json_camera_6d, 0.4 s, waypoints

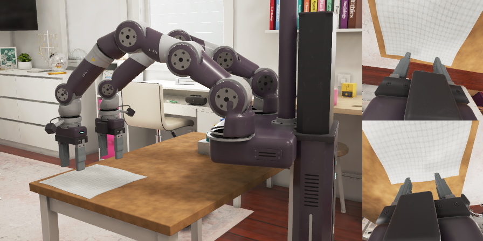R -237 113 1517, 2 98 19, -80 -10 59, 62. L -336 137 1387, 1 98 19, 80 11 -59, 62. Base. Camera 465, -2 -98 -19
{"right": {"position": [-0.237, 0.113, 1.517], "rotation": [-0.602, 0.165, -0.782, -0.798, -0.097, 0.594], "gripper": 0.062}, "left": {"position": [-0.336, 0.137, 1.387], "rotation": [0.596, -0.157, 0.787, 0.803, 0.108, -0.586], "gripper": 0.062}, "base": [0.000, 0.000, 0.000]}

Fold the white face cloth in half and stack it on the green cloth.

{"right": {"position": [-0.237, 0.167, 1.526], "rotation": [-0.601, 0.162, -0.783, -0.799, -0.087, 0.596], "gripper": 0.062}, "left": {"position": [-0.338, 0.193, 1.397], "rotation": [0.603, -0.158, 0.782, 0.797, 0.111, -0.593], "gripper": 0.062}, "base": [0.000, 0.000, 0.000]}
